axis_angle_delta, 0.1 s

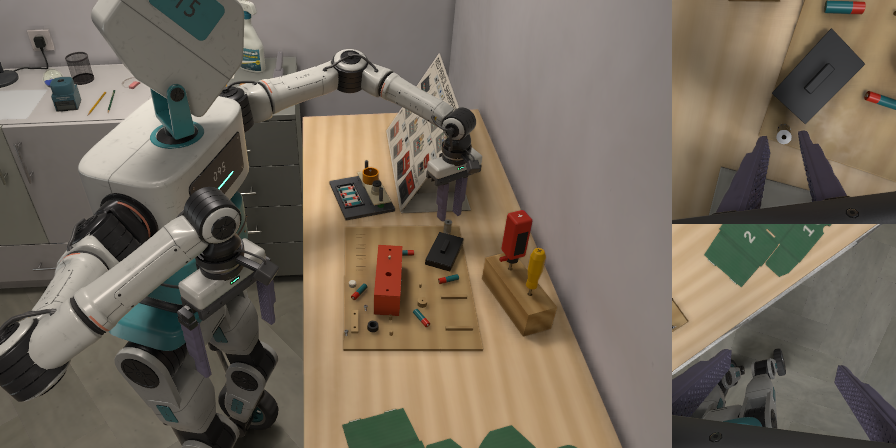R 330 -310 301, 0 0 -100, -36 -93 0, 128. L 543 403 72, 0 0 -100, -69 -72 0, 36. Base. Camera 722 -875 1094, -27 72 -64, 94 34 -3

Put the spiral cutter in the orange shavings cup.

left position: 0.0 0.0 -0.1; rotation: 0.39 -0.91 -0.09 0.2
base: 0.0 0.0 0.0
